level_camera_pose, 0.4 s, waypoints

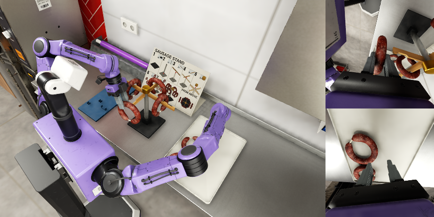R 273 985 644, -11 99 -13, 92 5 -38, 42. L -155 792 719, 27 92 -27, 51 10 85, 28. Base. Camera 1104, 3 75 66, 100 -4 0
R568746411489599487592505462042 L461698430527592473551510585028 B500500500

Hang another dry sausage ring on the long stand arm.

R564758416488595471593500462042 L456704435526594480560500580000 B501500500
